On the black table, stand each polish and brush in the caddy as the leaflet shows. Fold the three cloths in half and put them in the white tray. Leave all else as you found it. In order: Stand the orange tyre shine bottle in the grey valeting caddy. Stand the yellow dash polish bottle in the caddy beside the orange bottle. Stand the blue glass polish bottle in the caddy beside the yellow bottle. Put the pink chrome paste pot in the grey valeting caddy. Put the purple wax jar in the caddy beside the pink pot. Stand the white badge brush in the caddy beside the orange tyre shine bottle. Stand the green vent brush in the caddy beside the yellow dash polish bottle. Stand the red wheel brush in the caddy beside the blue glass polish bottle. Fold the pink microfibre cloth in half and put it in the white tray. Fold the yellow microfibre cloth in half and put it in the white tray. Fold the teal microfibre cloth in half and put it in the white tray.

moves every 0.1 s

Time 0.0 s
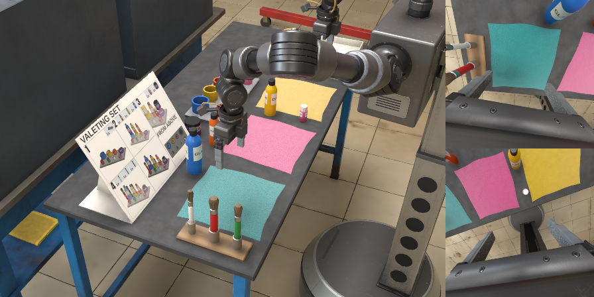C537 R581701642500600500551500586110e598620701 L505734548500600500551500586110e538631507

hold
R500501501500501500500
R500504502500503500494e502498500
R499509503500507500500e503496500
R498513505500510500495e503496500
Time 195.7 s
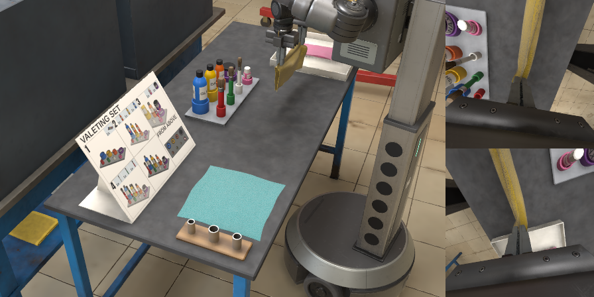C537 R577731727499600500413500549002e593633778 L553731684500600500587500451003e508634654

hold
hold
B500500498
B500500489
B500500476
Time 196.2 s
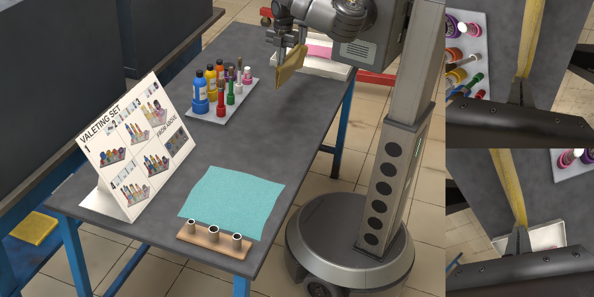C537 R578731728500600500414500550002e595633779 L553731686501600500586500449003e508634655

L501500501 B500500463
R502500502500501500500 B500500451
B500500441
L501499501500501501500 B500500434
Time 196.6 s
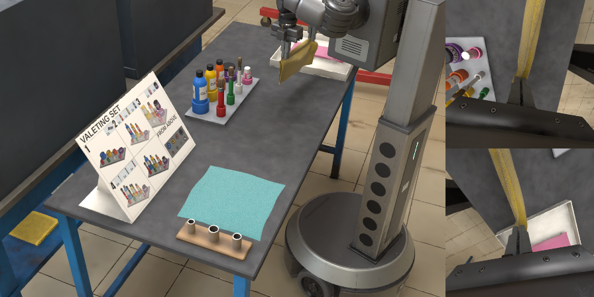C537 R591731737500600500423500563002e612633784 L559731699501600500577500437003e509634674

B500500428
R501499500 B500500425
B500500423
B500500425
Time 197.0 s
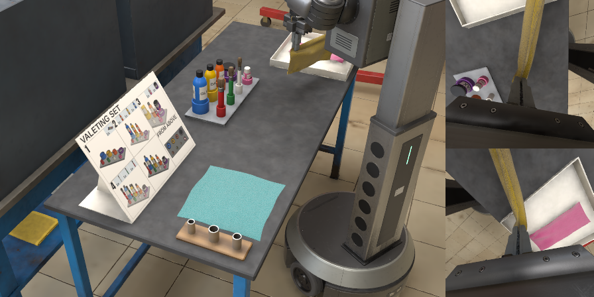C537 R611731746499600500439500579002e642633787 L572731716500600500561500421003e517634702

B500500429
B500500435
B500500444
L499500499 B500500454
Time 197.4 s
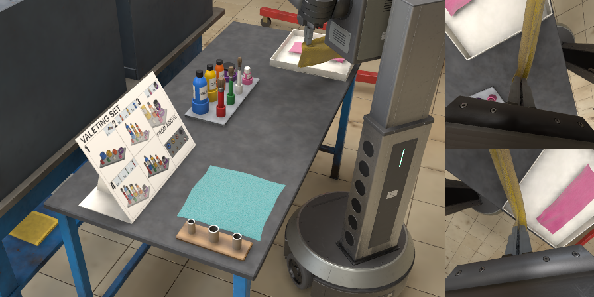C537 R628731750499600500455500589002e668633784 L584731728500600500545500411003e529634725

B500500465
R499500500 B500500478
L498500499
R498500499
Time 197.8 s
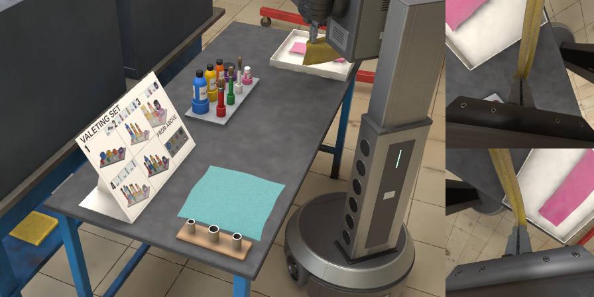C537 R634731751499600500460500592002e677633781 L588731731500600500540500408003e535634733

hold
hold
hold
hold
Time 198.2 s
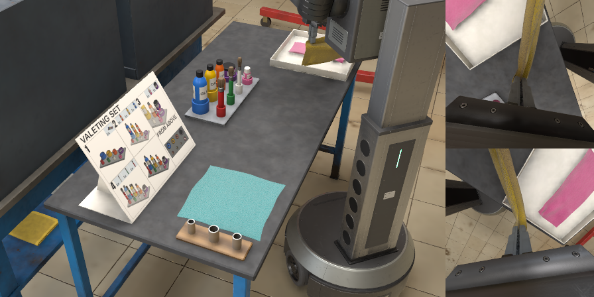C537 R633731750500600500460500591002e676633781 L588731730500600500540500408003e534634733

hold
hold
R500500502501502500500 L499500504500501500500
R501500505501504500500 L498501510501503501500
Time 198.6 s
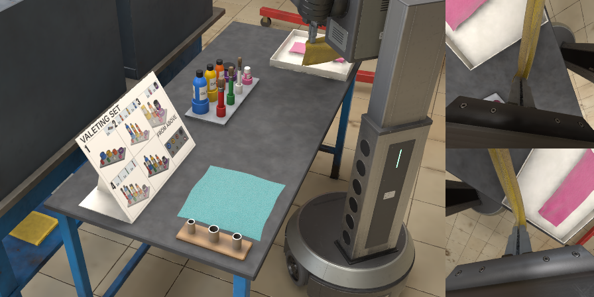C537 R633731751499600501461499592002e677633782 L588731731500600501539500408003e534634733

R502501509502506501500 L497501520502506501500
R502502513503509501500 L497502528503509502500
R502502516504511501500 L496502535504511501500
R501502518504512501500 L496502538504513501500e501500502
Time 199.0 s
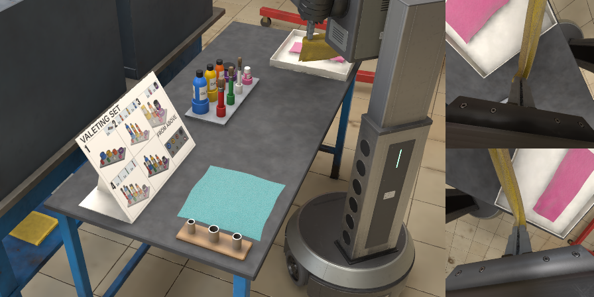C537 R634732756498600505472495596002e678633782 L586732743499600504528505404003e534635733

R501502519504513501500 L495502540505513501500e502499502
R501502518504514501500 L496502540505513501500
R501503518505513501500 L498503540505513501500
R500502518505513500500 L498502541505513501500
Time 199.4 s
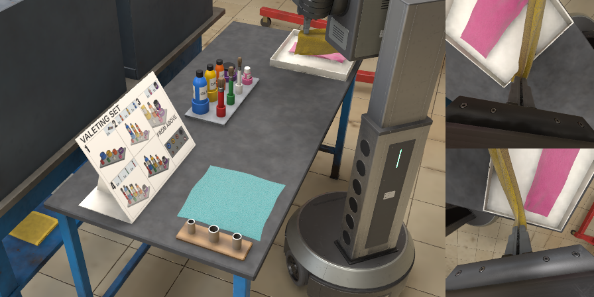C537 R634733763499599511490489599002e680633783 L585733759499599510510510401003e535635734

R499502518505513500500 L498502540505513501500
R499501518504513500500 L498502540505513500500
R498502518504513500500 L499502540505513499500
R498502518505513500500 L499502541505513499500e506502503
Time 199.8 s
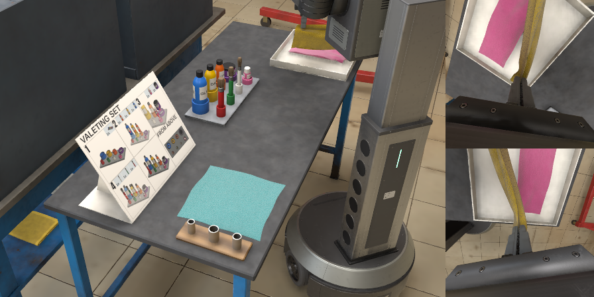C537 R633734770501599516508484598002e679634783 L584734774501599516493516402003e536637735

R497502518505513499500 L500502541505514500500
R497502518505513499500 L501501541505514500500
R497502518504513499500 L502502540505513499500
R496502518504513499500e488500497 L501502539505513499500
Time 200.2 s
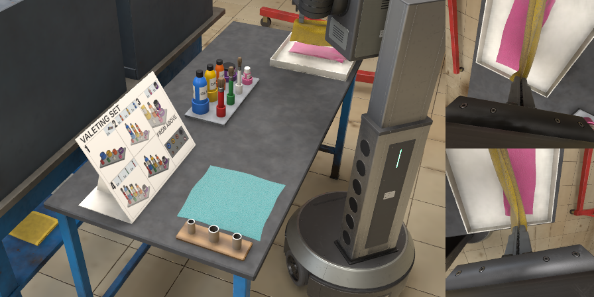C537 R632735778506597522525478594002e676635782 L585735790506598521475522406003e540639737

R496502517504512499500 L502502537505512499500
R496502516504511499500 L502501533504511499500
R497501511503509499500 L502501525503508499500
R498500507502506499500 L501500516502505499500
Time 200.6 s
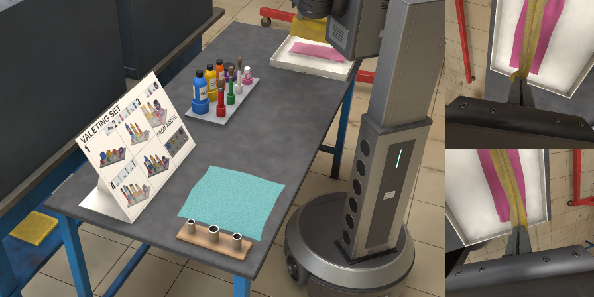C537 R631735783510596525537473589002e672635781 L585735802510596525463527411003e545642739

R499500503 L501500508
L500499502501501500500
hold
hold
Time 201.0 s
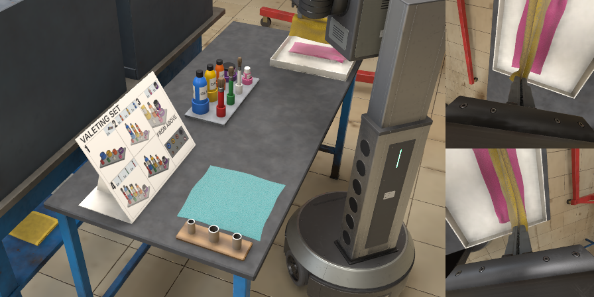C537 R630736784511596525538472588002e671636781 L585735803511596525462528412003e546643739

hold
L500500500
hold
hold
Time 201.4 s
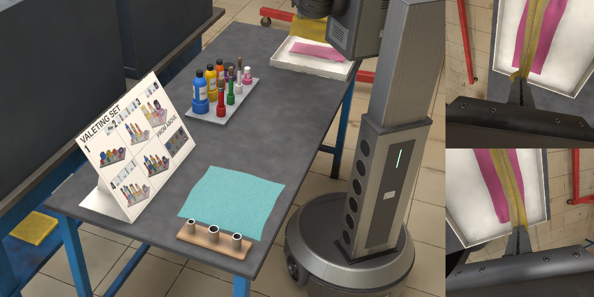C537 R630736784511596525538472588002e671636781 L585735803511596525462528412003e546643739

hold
hold
hold
hold
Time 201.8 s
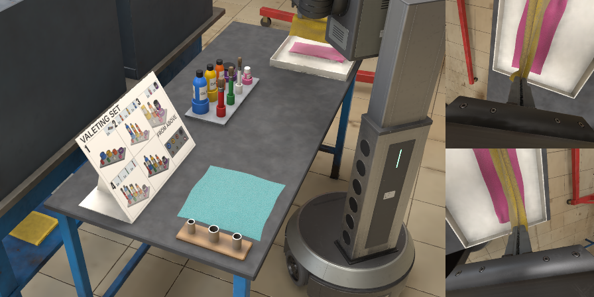C537 R631736784511596525538472588002e671636781 L585735803511596525462528412003e546643739

hold
hold
hold
hold
R501502499 L501503499
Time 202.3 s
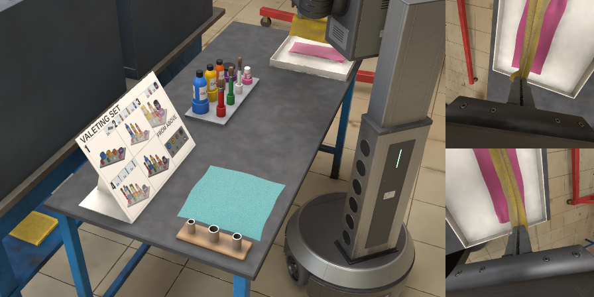C537 R631736784511596525538472588002e671636781 L585735803511596525462528412003e546643739

R501505498 L501506498
R501510496 L501511495
R500514493 L500514493
R499517490501501500500 L499517490501501499500
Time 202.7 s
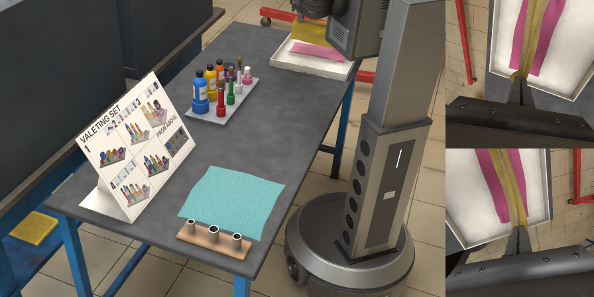C537 R631740782511596525538472588002e670638781 L586740801511596525462528412003e545645740

R497518488 L497518488
R495517486502500499500 L495518486501500499500
R494517485 L494517485501500499500e487508496
R493516485502500499500 L493516485502500499500e486505495
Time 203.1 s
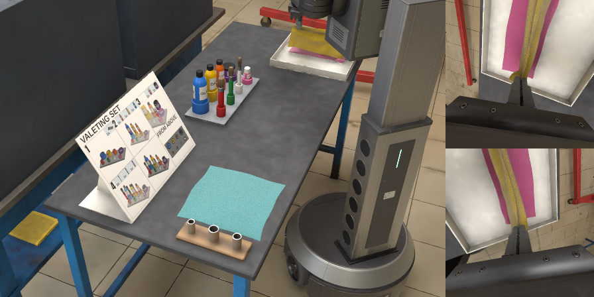C537 R629747777512595527538470588002e664644780 L584747796512596527462530412003e540649738

R494516484 L493516484e486508495
R494516484502500500500 L494516485502500499500e486511495
R494516485 L494516485
R493516485502500499500 L493516485502500499500
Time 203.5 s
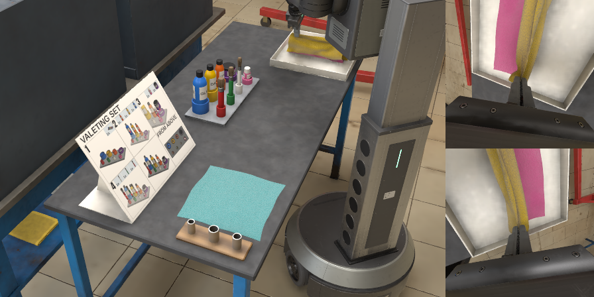C537 R626753771512595529538468587002e657650778 L581753790513595529462532413003e534652736

R493516485 L493516485502500499500
R493516485502500499500 L493516485
R494516485502500499500 L493516485502500500500
R494516485502500499500 L494516485502500500500
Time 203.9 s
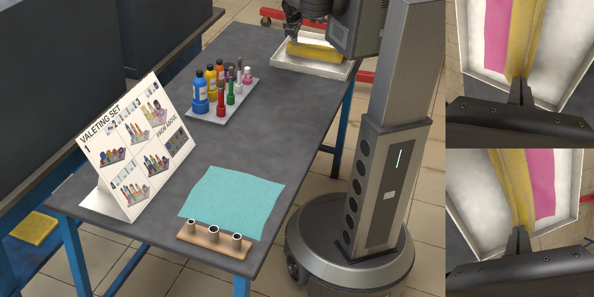C537 R624760765514594532537465586002e650656775 L579760784514594532463535414003e529657733

R494516485502500499500e481515488 L494516485502500499500
R494516485e481514487 L494516485502500499500
R494516485502500500500 L493516486502500499500
R494516485502500500500 L494516485502500499500
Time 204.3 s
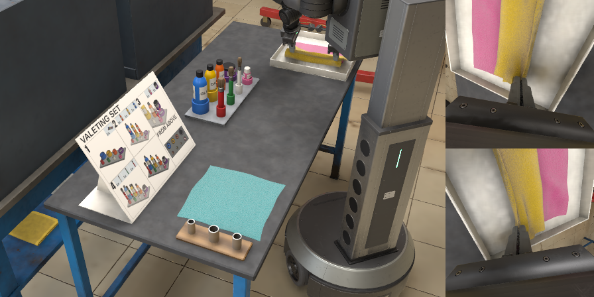C537 R622765760514593534537463585002e643662770 L577765779515593534463537415003e524662730

R494516485502500499500 L494517485e485521488
R494515487 L495515486502500499500
R494513488 L494513488
R496510490 L496510491
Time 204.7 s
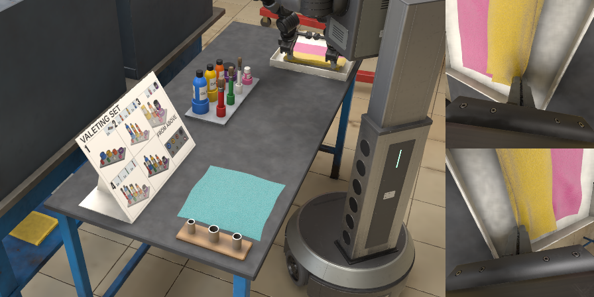C537 R619772754515592535537461585002e637668765 L574772773516592536464539415003e519669726

R498507493 L498507494
L499503497
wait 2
L500500500
hold
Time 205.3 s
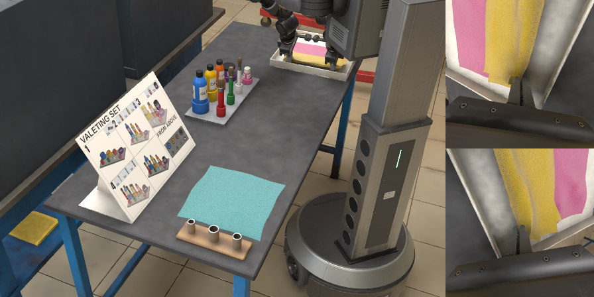C537 R619773753515592535537461585002e636670764 L573773772516592536464539416003e518670725

R500500500501500500522 L500500500500500500522
hold
hold
hold
